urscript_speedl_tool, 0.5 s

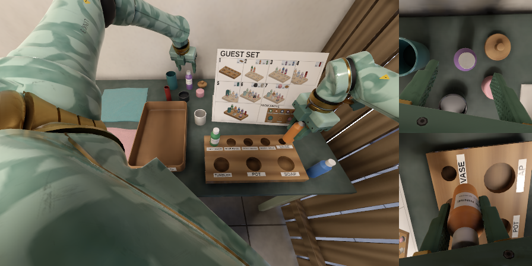R 320 389 281, 0 100 0, 14 0 -99, 34. L -63 402 679, 9 94 34, 97 0 -25, 66. Base. Head 42 55. Camera 1351, 0 82 58, 100 0 0

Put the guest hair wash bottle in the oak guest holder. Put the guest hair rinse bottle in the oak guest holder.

speedl(in_tool([-0.136, -0.029, 0.000, 0.00, -0.01, 0.70]), a=5) # right
rq_move(186) # right
speedl(in_tool([0.000, 0.000, 0.000, 0.00, 0.00, 0.00]), a=5) # left
rq_move(101) # left
set_base([0.000, 0.000, 0.000])
set_head([0.00, 0.00])
